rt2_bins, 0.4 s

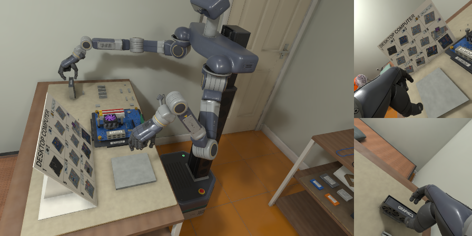R 712 -383 130, 0 0 -100, 100 0 0, 42, tips 15 18 124, 24 75 125, 6 76 125, -10 40 66, -21 39 60. L 434 348 181, 0 0 -100, -100 0 0, 40, tips 15 -9 124, 15 -84 126, 6 -44 74, -10 -40 66, -21 -39 60. Base. Camera 601 965 797, -35 -73 -58, -93 34 14

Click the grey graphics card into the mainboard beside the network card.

0 127 129 110 128 128 130 142 128 128 128 128 128 128 128 128 128 128 128 128 128 128 128 128 128 128 128 128 128 149 128 128 128 128 128 128 128 128 128 128 128 128 128 128 128 128 128 128
